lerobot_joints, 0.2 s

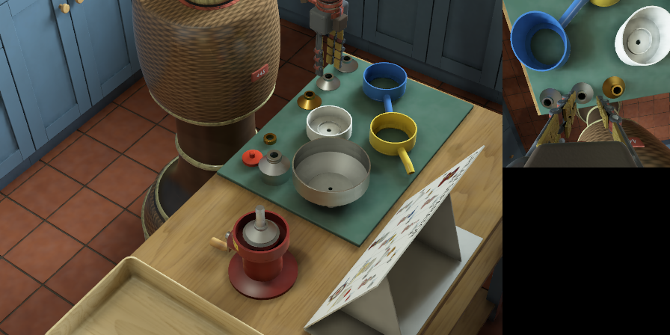R joints -21 3 47 120 -3 10 24, 333 115 84, 0 -1 -100, 0 -100 1, 44. Torso joints 245. Camera 1427 -1200 1444, -51 48 -71, 71 70 -4
{"j1.pos": -21.1, "j2.pos": 2.7, "j3.pos": 46.9, "j4.pos": 120.2, "j5.pos": -3.0, "j6.pos": 10.3, "j7.pos": 24.2, "grip.pos": 33, "t1.pos": 245.0}

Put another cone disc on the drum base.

{"j1.pos": -22.4, "j2.pos": 3.4, "j3.pos": 47.4, "j4.pos": 119.9, "j5.pos": 0.7, "j6.pos": 9.3, "j7.pos": 21.7, "grip.pos": 33, "t1.pos": 245.0}
